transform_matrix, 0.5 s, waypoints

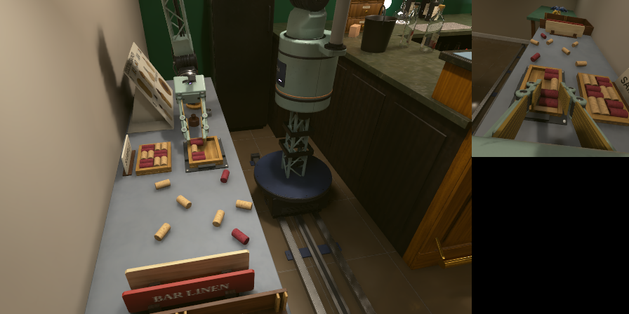R 603 425 61, 1 83 -56, 100 -1 0, 45. Base. Camera 640 1371 625, -16 -80 -58, -98 20 -1
matrix: 0.004 1.000 0.007 0.603 0.557 -0.008 0.830 0.425 0.830 0.001 -0.557 0.061; gripper: 0.045
base: 0.000 0.000 0.000

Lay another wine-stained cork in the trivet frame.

matrix: 0.004 1.000 0.008 0.604 0.558 -0.009 0.830 0.425 0.830 0.001 -0.558 0.055; gripper: 0.060
